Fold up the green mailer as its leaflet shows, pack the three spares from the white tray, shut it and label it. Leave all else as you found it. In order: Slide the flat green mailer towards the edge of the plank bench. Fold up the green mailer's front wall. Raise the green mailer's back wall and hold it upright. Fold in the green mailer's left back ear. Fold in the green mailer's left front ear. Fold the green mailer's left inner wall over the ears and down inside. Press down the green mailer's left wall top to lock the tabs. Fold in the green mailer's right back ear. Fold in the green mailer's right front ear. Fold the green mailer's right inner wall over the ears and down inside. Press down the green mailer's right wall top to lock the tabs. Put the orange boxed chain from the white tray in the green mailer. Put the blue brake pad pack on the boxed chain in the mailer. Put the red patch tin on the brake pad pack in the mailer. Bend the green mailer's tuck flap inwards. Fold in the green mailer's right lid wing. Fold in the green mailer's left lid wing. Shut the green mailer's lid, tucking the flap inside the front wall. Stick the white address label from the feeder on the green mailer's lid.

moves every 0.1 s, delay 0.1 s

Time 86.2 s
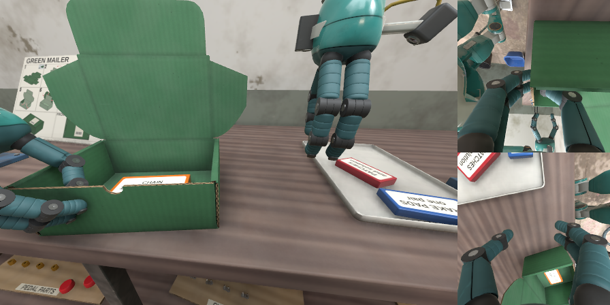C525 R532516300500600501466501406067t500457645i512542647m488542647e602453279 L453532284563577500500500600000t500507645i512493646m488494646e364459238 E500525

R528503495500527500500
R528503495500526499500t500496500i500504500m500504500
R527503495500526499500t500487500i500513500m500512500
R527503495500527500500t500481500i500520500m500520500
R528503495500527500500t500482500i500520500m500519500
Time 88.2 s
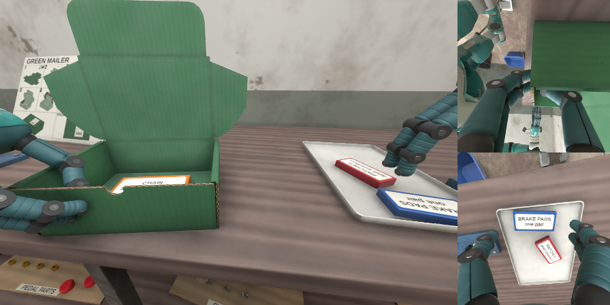C525 R574526292500600500403500523117t500432646i512566647m488567647e631450245 L453532284563577500500500600000t500507645i512493646m488494646e364460239 E500525

R500533501t500503500i500498500m500498500
R500522500500500500500t500506501i500496501m500496501 Li500518491
R500513500t500502500i500499499m500499499
R500507500t500503499i500498499m500497499
Rt500501499i500498499
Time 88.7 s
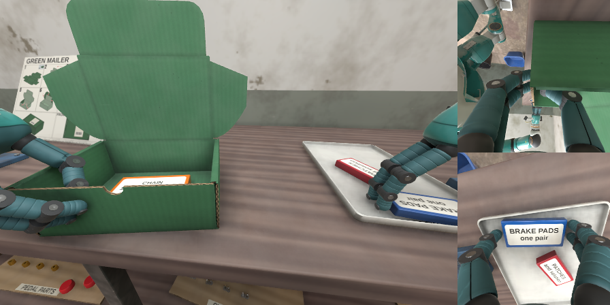C525 R574540292500600500403500525109t500437646i512563647m488564647e630456249 L453532284563578500500500600000t500507645i512493646m488494646e364460238 E500525

Rt500502500i500496500m500496500
Rt500502500i500495500m500495500
Rt500503500i500495500m500494500
Ri500495500m500494500
Rt500502500i500494500m500494500
Rt500502500i500494500m500494500
Rt500499500i500494500m500493500
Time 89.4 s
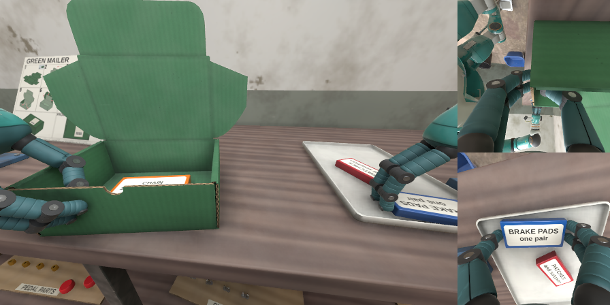C525 R574540292500600500403500525099t500441645i512557646m488557646e630457249 L453532284563577500500500600000t500507645i512493646m488494646e364460238 E500525

Ri500498501m500498501
Rt500506501i500495501m500495501
Rt500513501i500492501m500492501
Rt500516501i500489501m500489501
Ri500488501m500488501
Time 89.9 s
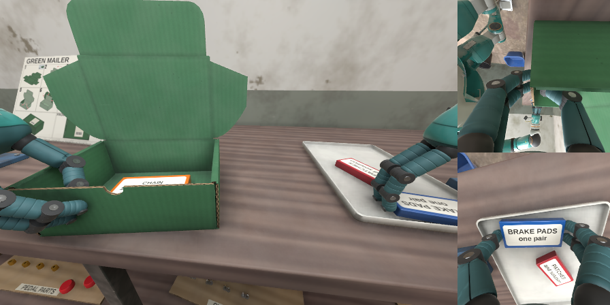C525 R574540292500600500403500525096t500442646i512555646m488555646e630457249 L453532284563577500500500600000t500507645i512493646m488494646e364460238 E500525

Rt500514501i500486501m500486501
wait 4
R500500500
R500495500
R500487501
R500474501
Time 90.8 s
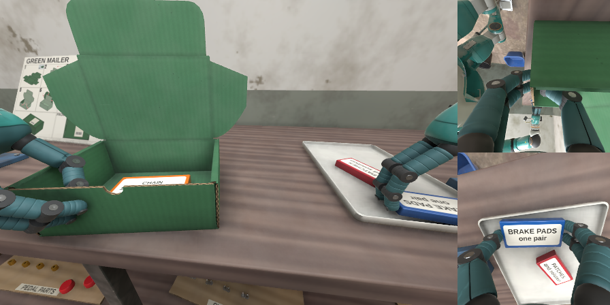C525 R574538292500600500403500525094t500443646i512553647m488553647e630456249 L453532284563577500500500600000t500507645i512493646m488494646e364460238 E500525

R500463501
R500457501
R499458501
R499474500
R500492500e500494499
